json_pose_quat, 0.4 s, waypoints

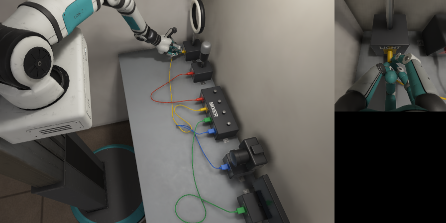R 562 481 48, 73 0 -68, -55 -59 -59, 13, tips 0 17 123, 18 -6 146, 4 4 146, 13 -17 91, -7 -4 146. Base. Camera 300 -390 936, 11 49 -87, 97 -23 0
{"arm": {"position": [0.562, 0.481, 0.048], "rotation": [0.180, -0.817, 0.416, -0.356], "gripper": 0.013, "thumb": [0.000, 0.017, 0.123], "index": [0.018, -0.006, 0.146], "middle": [0.004, 0.004, 0.146], "ring": [0.013, -0.017, 0.091], "little": [-0.007, -0.004, 0.146]}, "base": [0.000, 0.000, 0.000]}

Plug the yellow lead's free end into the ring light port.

{"arm": {"position": [0.562, 0.481, 0.047], "rotation": [0.179, -0.817, 0.417, -0.356], "gripper": 0.016, "thumb": [0.000, 0.019, 0.120], "index": [0.018, -0.006, 0.147], "middle": [0.002, 0.011, 0.144], "ring": [0.013, -0.017, 0.093], "little": [-0.006, -0.002, 0.143]}}
